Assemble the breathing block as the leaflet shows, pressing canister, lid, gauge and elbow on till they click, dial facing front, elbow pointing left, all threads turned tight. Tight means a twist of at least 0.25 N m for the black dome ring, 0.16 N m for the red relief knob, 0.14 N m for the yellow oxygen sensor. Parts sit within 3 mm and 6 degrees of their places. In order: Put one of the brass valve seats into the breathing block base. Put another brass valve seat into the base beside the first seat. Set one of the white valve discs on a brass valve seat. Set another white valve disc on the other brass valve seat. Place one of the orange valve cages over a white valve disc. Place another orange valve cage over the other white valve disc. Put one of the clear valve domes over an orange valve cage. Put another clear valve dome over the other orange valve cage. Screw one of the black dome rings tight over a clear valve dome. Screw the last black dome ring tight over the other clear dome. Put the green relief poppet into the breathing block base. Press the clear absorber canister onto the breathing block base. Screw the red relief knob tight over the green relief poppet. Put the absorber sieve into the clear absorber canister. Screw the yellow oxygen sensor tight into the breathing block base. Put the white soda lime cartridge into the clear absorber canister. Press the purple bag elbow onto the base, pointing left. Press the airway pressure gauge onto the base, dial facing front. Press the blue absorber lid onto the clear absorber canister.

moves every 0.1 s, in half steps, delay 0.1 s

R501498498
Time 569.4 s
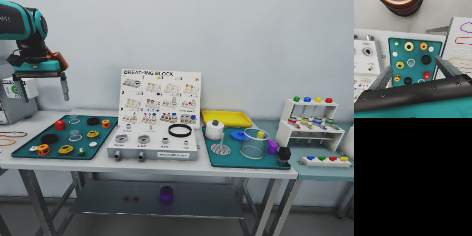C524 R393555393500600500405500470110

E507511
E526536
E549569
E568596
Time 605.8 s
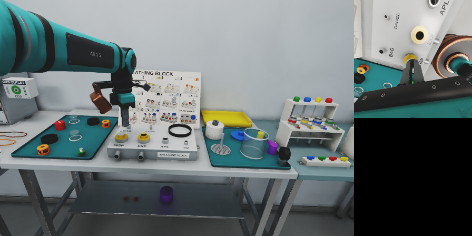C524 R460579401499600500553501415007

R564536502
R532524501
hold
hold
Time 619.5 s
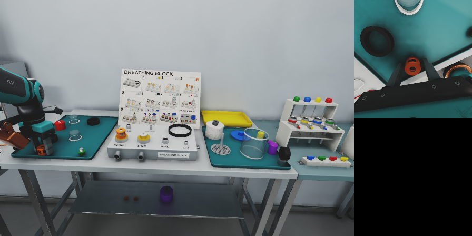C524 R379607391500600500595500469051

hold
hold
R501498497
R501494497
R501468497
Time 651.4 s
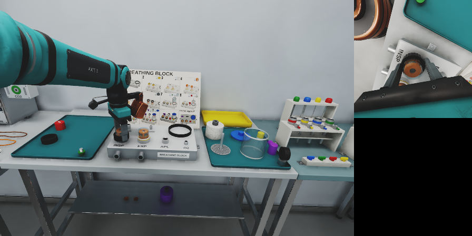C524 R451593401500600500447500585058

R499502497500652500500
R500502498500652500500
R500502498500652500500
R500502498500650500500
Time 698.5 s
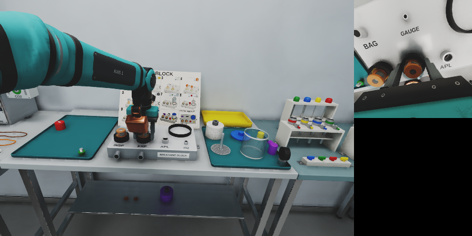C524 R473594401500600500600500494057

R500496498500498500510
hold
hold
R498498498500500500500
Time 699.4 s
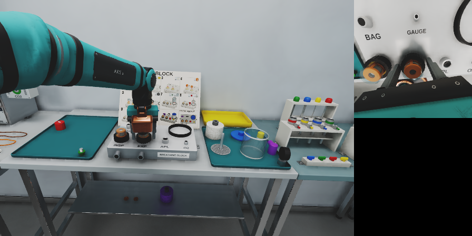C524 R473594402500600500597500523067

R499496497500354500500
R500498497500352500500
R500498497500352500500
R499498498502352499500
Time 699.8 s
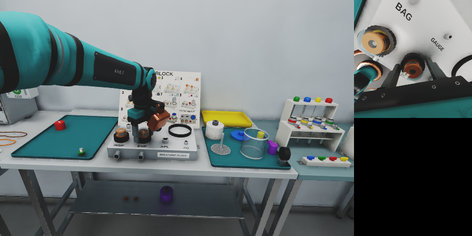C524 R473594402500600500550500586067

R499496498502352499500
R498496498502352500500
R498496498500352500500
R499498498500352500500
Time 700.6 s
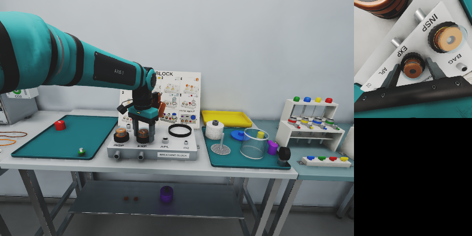C524 R473594402500600500410500543067

R500498498500352500500
R498496496500352500500
R498496498500352500500
R499496497500352500500
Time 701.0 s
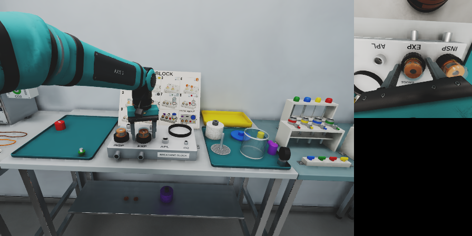C524 R473594402500600500407500463067

R499498497500352500500
R500498497500378500500
R499498498500422500500
hold
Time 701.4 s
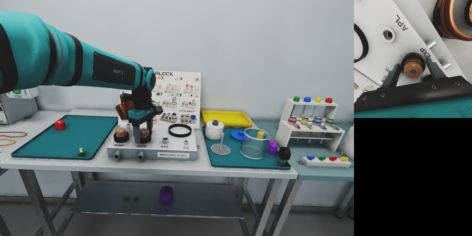C524 R473594401501600500462500407067

R499498498501488502500
hold
hold
R498496499500500500500
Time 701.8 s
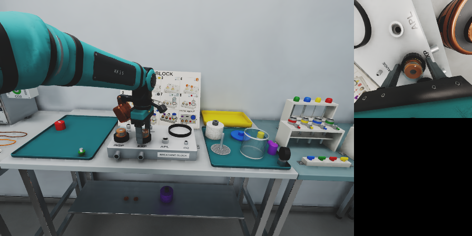C524 R473594401500600500478500403067

R498496499500500500487
hold
hold
hold
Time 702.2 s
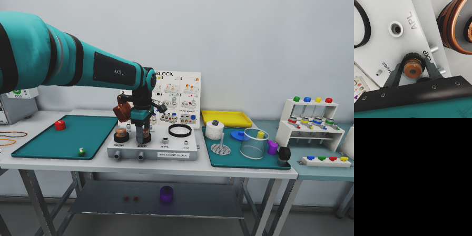C524 R473594401500600500478500403058

R500498498500508500500
R500498498500544500495
R500498498500586500500
R499498498500620500500
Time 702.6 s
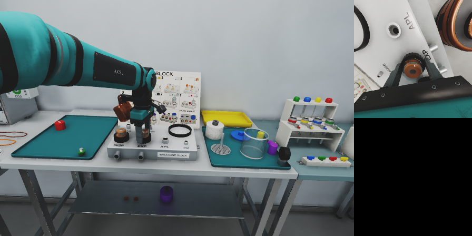C524 R473594401500600500467500406058

R499498498500634500500
R499498498500638500500
R499498499500640500500
R498498499500640500500
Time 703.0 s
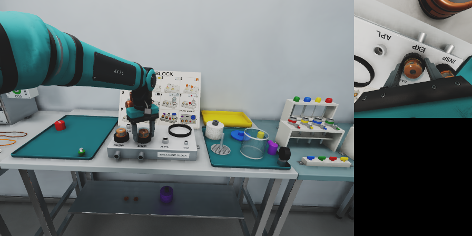C524 R473594401500600500412500452058

R498498499500640500500
R500498500500640500500
R500498498500640500500
R500498498500640500500
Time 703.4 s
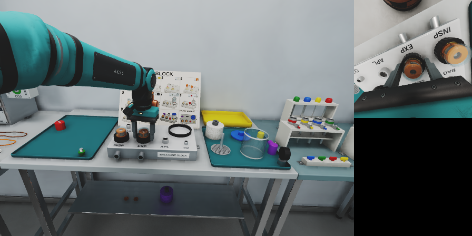C524 R473594401500600500404500528058

R499498498500642500500
R499498498500642500500
R499498499500642500500
R498498499500640500500
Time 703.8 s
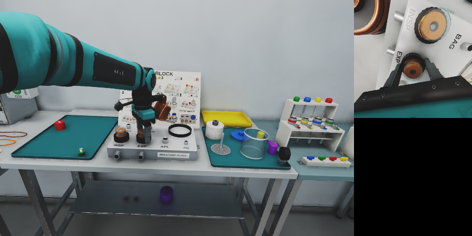C524 R473594401500600500452500588058

R498498499500640500500
R498498500500640500500
R500498500500640500500
R500498498500640500500
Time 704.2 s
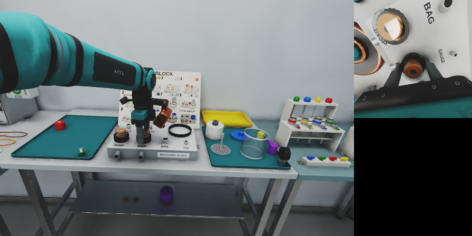C524 R473594401500600500528500596058

R499498498500640500500
R499498498500640500500
R499498499500634500500
R498498499500598500500
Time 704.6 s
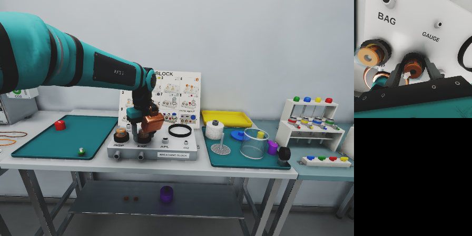C524 R473594401500600500587500549058

hold
R499498498500526500500
hold
hold
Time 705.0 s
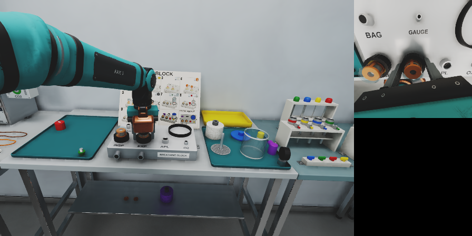C524 R473594402500600500598500518058

hold
hold
R500498498500516500500
R500498498500526500500
R500498498500526500500
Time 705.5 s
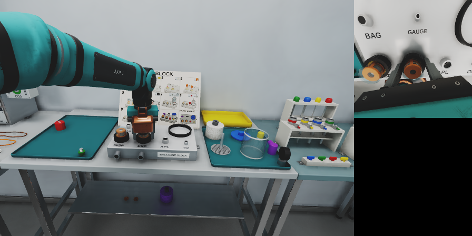C524 R473594401500600500599500515058

hold
hold
hold
R498498498502508500500
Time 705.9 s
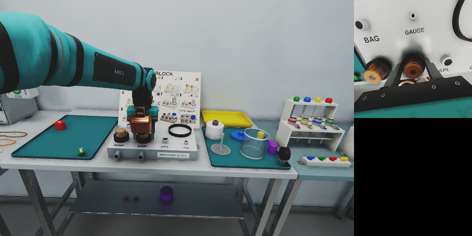C524 R473594401500600499600500508058

hold
hold
hold
R500498498500518500500
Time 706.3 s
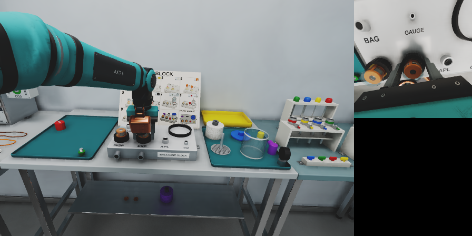C524 R473594401500600500600500507058

R500498498500530500500
R500496498500530500500
hold
hold
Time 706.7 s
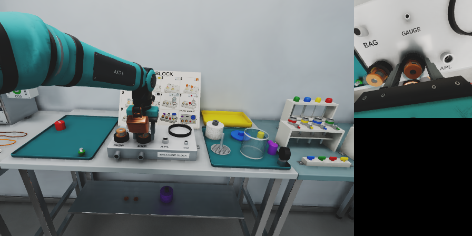C524 R473594401500600500600500497059

hold
hold
R500496498500504500511
hold
hold
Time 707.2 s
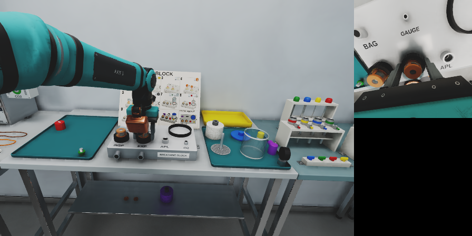C524 R473594401500600500600500495064

R498498498
R498494498
R498466498
R498434498
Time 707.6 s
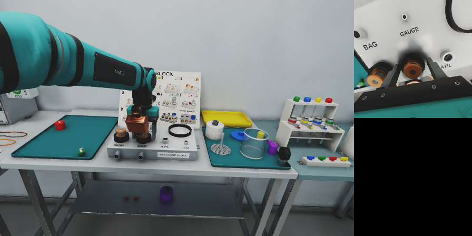C524 R473594401500600500600500493069

R492404497500494500500
R479394493500480500500
R451408487500448500500
R421430481500416500500
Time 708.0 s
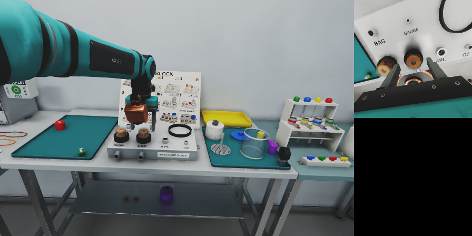C524 R472582401500600500600500496069

R393458477500388500500
R378478475500370500500
R372492473500362500500
R370496470500360500500
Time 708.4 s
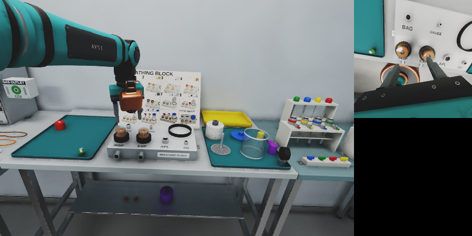C524 R458573399500600500588500548069

R371498470500360500500
R369498471501360502500
R373500473501362502500
R380506473501370502500
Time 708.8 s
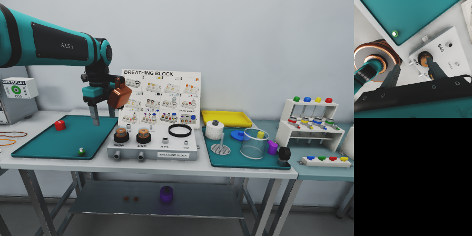C524 R437573394501600500528500596069

R396530477500388502500
R416558480500408502500
R445592488499440502500
R471612493500466500500
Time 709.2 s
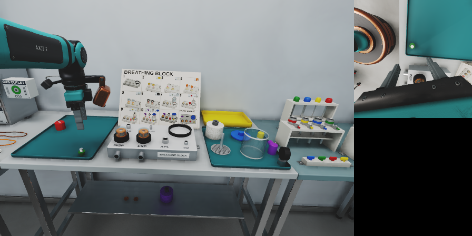C524 R419577391500600500463500593069

R489606495
R496584495
R499550497
hold
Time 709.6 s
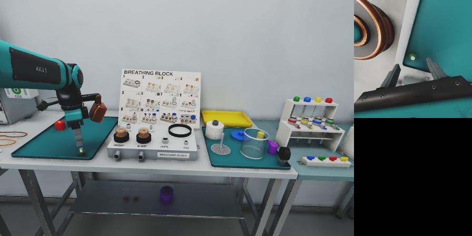C524 R416594390501600500449501586069

R501508498
hold
hold
hold
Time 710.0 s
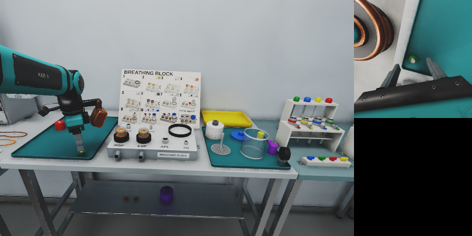C524 R416597390500600500449500586069

hold
hold
R501496498
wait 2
R501512498500500500460
R500526500500500500460
R500536500500500500460
R498534499
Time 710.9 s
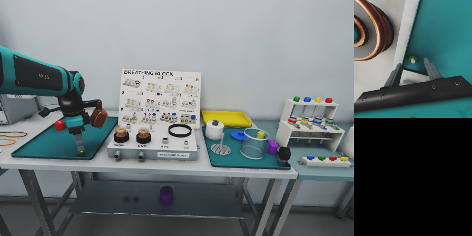C524 R416598390500600500449500586046

R500524496
hold
R501502498
hold
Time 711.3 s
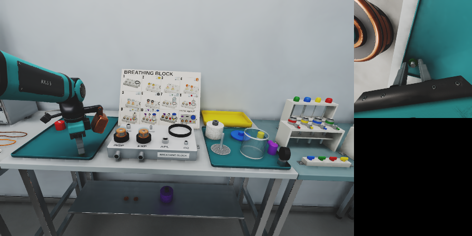C524 R416603390500600500449500586028

hold
R499498497500500500482
hold
hold
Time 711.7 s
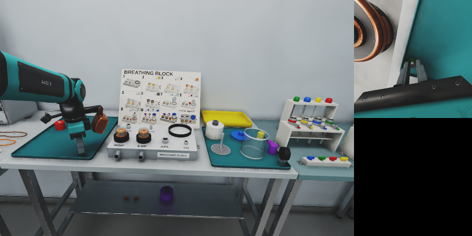C524 R416603390500600500449500586012

R501498498500500500497
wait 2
R500480500
R498446499
R507406500502492501500
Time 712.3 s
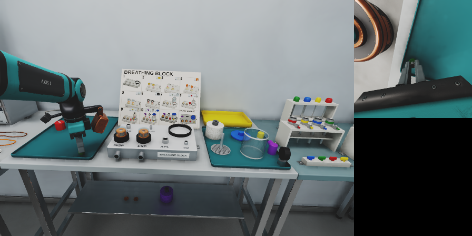C524 R416602390500600500449501586011

R525372501502478501500
R554366504500452500500
R585380509500424500500
R609406513500402500500
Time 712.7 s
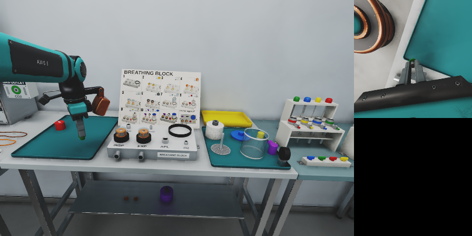C524 R420583390500600500437500577011

R625436515500388500500
R631458515499384498500
R634476515499382498500
R632488516499380498500
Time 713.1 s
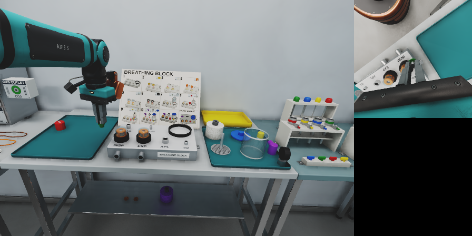C524 R440573393500600500404500528011

R631496514500380500500
R631498516500380500500
R631498514500380498500
R632500514501380498500
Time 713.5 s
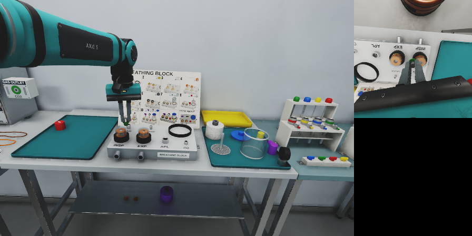C524 R461572396499600500407499462011

R631506515501382498500
R628516515501382498500
R624540513501386499500
R608558512502400499500
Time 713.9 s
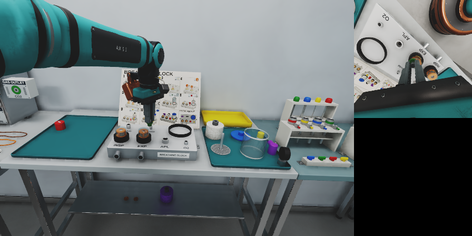C524 R482574399499600500450500413011

R576568506499430498500
R543560503499460498500
R516538499
hold
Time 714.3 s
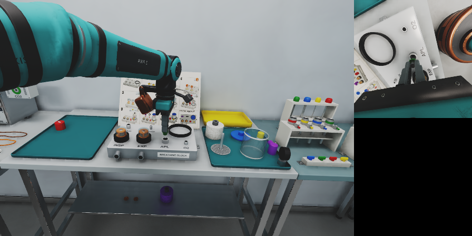C524 R495584400500600500486500401011

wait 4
R498498498
hold
hold
R496506499
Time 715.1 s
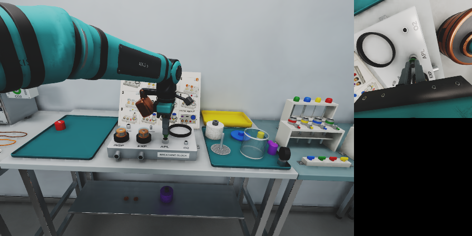C524 R495586400500600500487500401011

R496516497
R496526497
R498528496
R499520496
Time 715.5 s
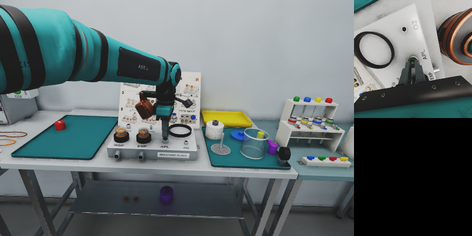C524 R494589400500600500487500401011

R500510498
hold
hold
R500500498500500500540
R498500498500500500540
